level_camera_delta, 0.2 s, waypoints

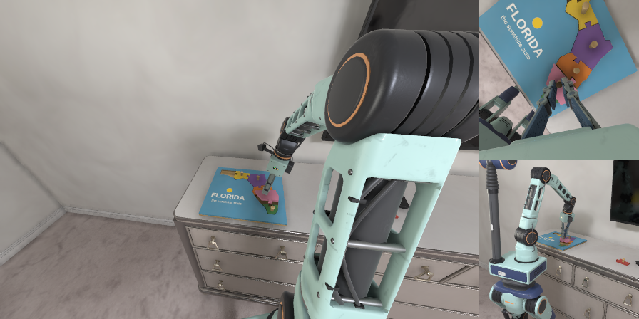R 114 482 479, -18 98 8, 42 0 91, 15. Base. Camera 563, 0 57 82, 100 0 0

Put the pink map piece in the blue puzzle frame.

R500512500500500500486 B500500500
